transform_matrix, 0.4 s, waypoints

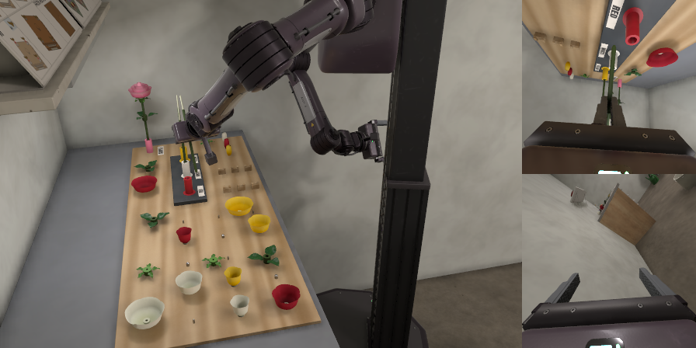R -102 -290 884, -82 -55 -18, -21 57 -79, 110. L 478 103 1045, 46 -71 -54, 84 54 0, 6. Base. Camera 71 1252 1552, 16 -87 -46, -99 -16 -4
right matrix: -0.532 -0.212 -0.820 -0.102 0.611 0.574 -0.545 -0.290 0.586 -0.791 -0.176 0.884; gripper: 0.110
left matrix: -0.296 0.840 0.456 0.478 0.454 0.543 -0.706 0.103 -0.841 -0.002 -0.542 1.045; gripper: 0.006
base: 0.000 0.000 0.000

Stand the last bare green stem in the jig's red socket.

left matrix: -0.137 0.806 0.576 0.479 0.180 0.592 -0.785 0.152 -0.974 -0.004 -0.226 1.063; gripper: 0.000
